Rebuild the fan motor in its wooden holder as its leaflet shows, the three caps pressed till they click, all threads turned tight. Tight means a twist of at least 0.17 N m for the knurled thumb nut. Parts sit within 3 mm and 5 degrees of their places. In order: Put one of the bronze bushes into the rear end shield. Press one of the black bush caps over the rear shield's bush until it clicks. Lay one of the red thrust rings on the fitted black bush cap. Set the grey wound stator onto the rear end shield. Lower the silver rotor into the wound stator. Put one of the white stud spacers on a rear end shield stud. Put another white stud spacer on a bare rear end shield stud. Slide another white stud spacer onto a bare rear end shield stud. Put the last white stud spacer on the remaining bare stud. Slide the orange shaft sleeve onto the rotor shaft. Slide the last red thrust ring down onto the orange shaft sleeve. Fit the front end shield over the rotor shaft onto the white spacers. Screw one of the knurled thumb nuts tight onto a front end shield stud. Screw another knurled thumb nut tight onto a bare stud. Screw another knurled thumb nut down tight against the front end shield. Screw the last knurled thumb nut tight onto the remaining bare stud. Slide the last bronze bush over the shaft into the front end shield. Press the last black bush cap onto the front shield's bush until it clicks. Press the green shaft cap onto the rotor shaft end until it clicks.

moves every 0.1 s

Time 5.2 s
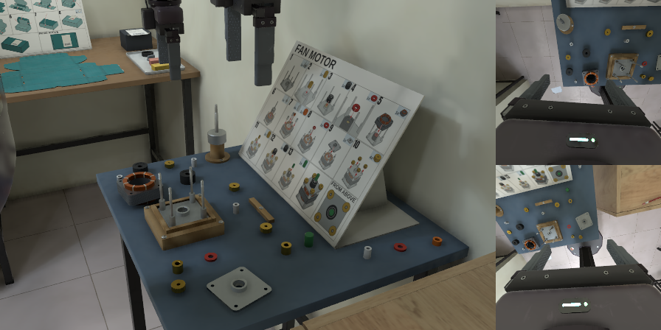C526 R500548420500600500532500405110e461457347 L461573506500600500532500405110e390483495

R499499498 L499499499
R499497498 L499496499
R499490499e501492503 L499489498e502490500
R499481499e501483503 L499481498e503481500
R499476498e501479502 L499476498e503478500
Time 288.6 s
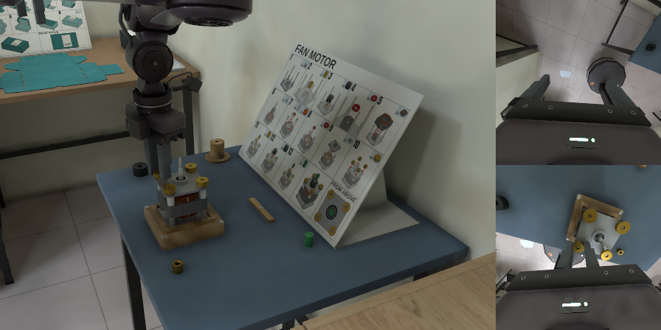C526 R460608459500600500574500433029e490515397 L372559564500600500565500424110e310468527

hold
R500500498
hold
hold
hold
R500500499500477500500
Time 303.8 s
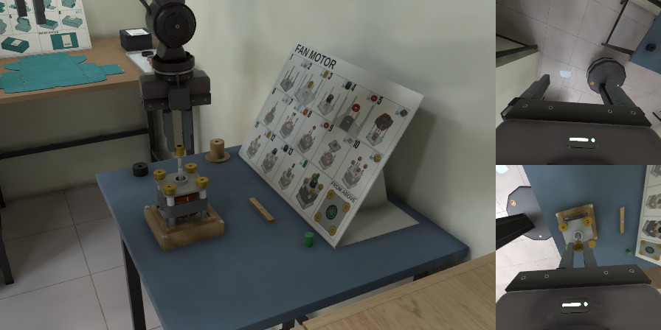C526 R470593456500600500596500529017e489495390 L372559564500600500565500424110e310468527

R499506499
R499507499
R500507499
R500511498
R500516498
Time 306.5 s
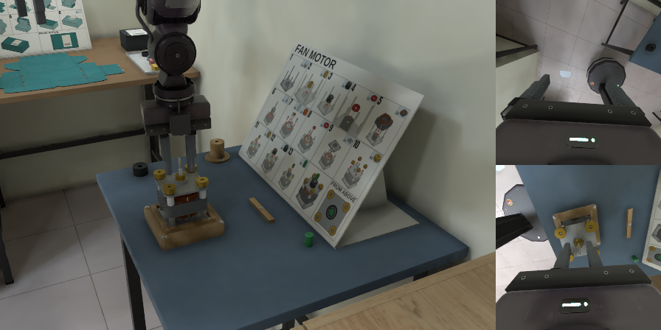C526 R470603456500600500595500530030e490501392 L372559564500600500565500424110e310468527

R493477509500499500500e498486508
R490482516500498500500e496491519
R486489523500498500522
R482498531500498500500
R478506536500497500500
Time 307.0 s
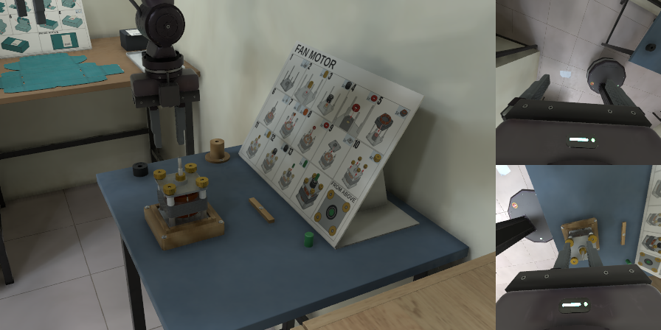C526 R464596467500600500594500533035e488497404 L372559564500600500565500424110e310468527

R476513540
R476517540501498500500e481511548
R476520540501497500500
R476521539501497500500
R477523538500497500500
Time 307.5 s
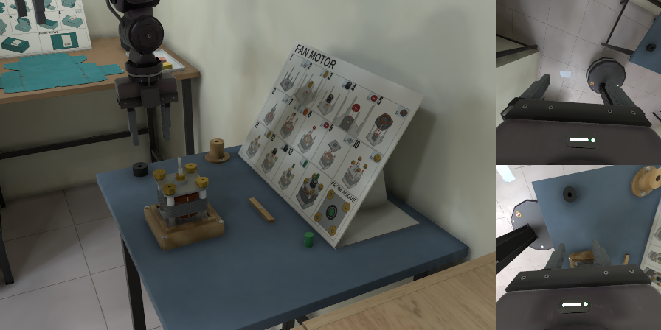C526 R451605490500600500593500537052e478504429 L372559564500600500565500424110e310469527

R478525537500497500500
R479527534501497500500
R482527528
R489523518501498500500
R495517508
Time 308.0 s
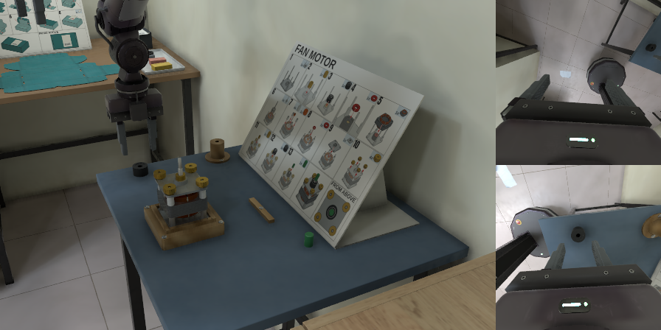C526 R441620507500600499591500542052e462515445 L372559564500600500565500424110e310468527

R499508502
R500502499
Re497498502
hold
hold
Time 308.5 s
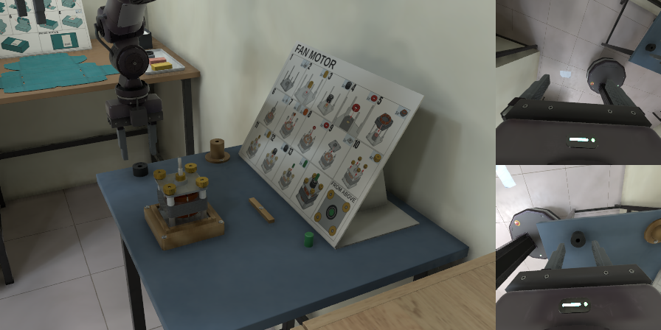C526 R440622508500600500591500542052e461516446 L372559564500600500565500424110e310468527

R500506498
R500514498
R500518499
R499518499
R499514498
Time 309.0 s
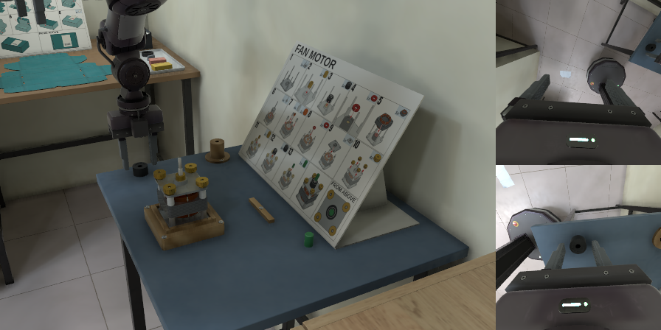C526 R440630509500600500591500542052e458521447 L372559564500600500565500424110e310468527

R500508498
R500504498
hold
hold
R500499499500500499460
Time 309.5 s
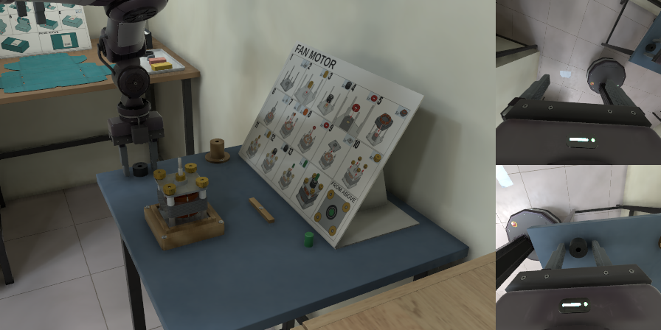C526 R440632508500600500591500542052e458523447 L372559564500600500565500424110e310468527

R500499499500500499460
R500499498500500500460
R500499498
hold
hold
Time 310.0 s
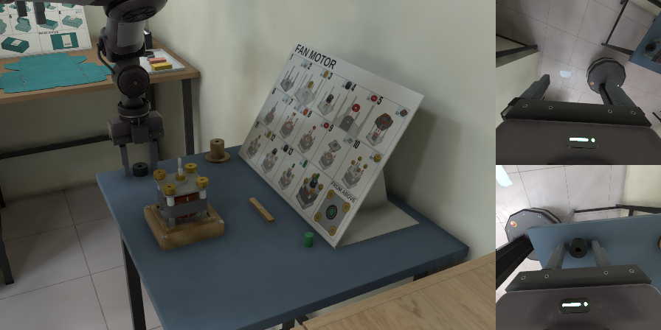C526 R440632508500600500591500542052e457523447 L372559564500600500565500424110e310468527

hold
R500499498500500500460
R500499498500500500466
hold
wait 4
R500493498
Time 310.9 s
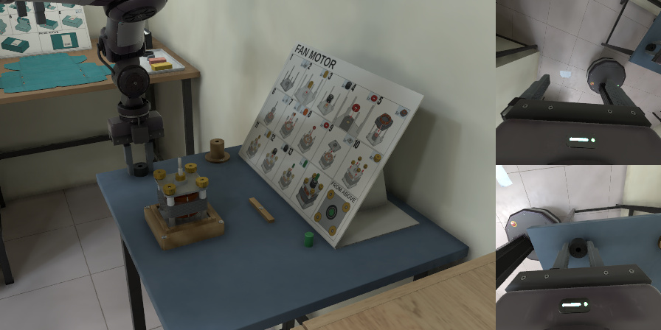C526 R440632508500600500591500542033e457523447 L372559564500600500565500424110e310468527

R502487495
R507482487
R511478478
R516473470e529477478
R519470464e531475472
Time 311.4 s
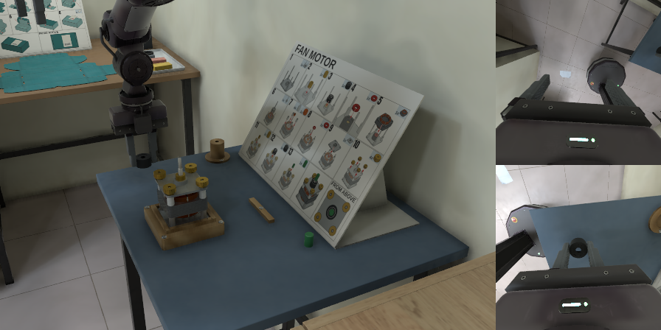C526 R445622500501600500591499542033e468515440 L372559564500600500565500424110e310468527

R521469462e530476468 Le503500502
R521469462e527476466
R521470462e524478463
R521471462e521479461
R521471461e518480459
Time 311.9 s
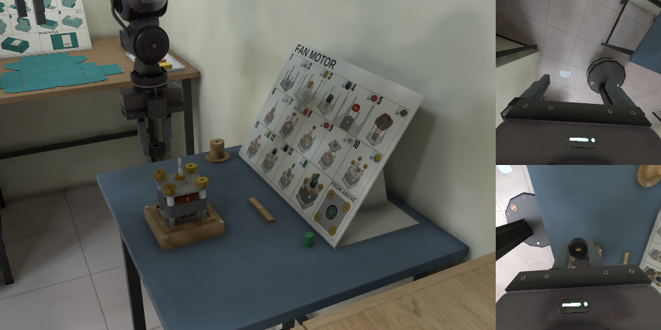C526 R457605479500600500591500542033e483502419 L372559564500600500565500424110e310469527

R521471461e515480457
R522474461e511482457
R521477462
R518485467
R514494475
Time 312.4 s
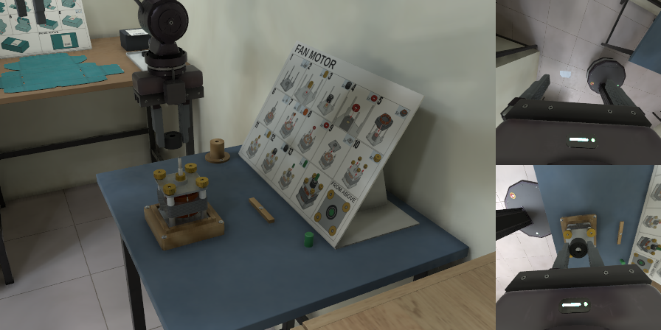C526 R468592459500600500591500542033e489493395 L372559564500600500565500424110e310469527

R508503485
R503508492
R501506497
R500502499
hold
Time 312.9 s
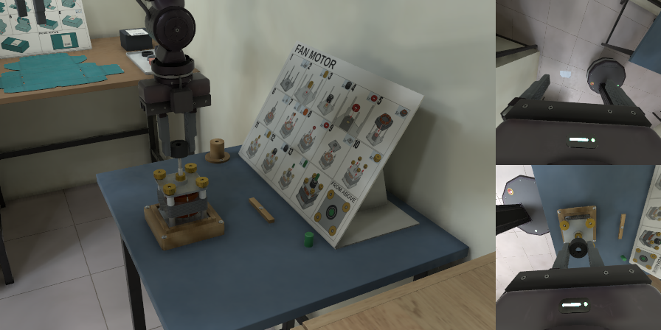C526 R470595455500600500591500542033e489495391 L372559564500600500565500424110e310469527

hold
R500502499
R500506499
R499508499
R499509499501500500500
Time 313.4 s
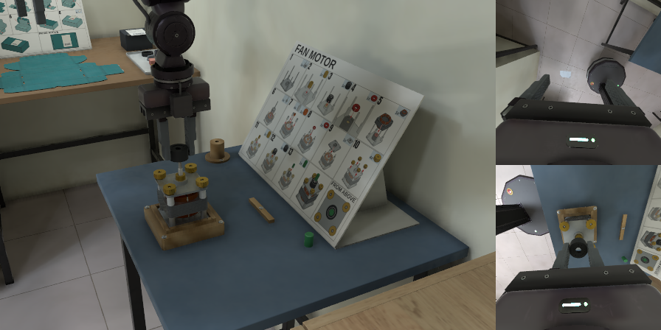C526 R470597456500600500591500542033e489496392 L372559564500600500565500424110e310469527

R500513498
R501518498
R500518499
R500515499e500505507
R500510499
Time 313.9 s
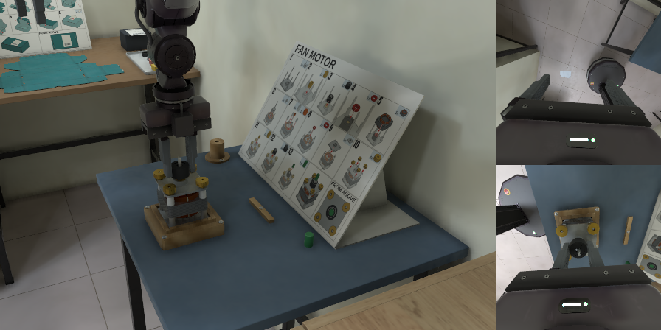C526 R470606456500600500591500542033e490500394 L372559564500600500565500424110e310469527

R499507498
R499507498
R499508498
R499509498
R499512498
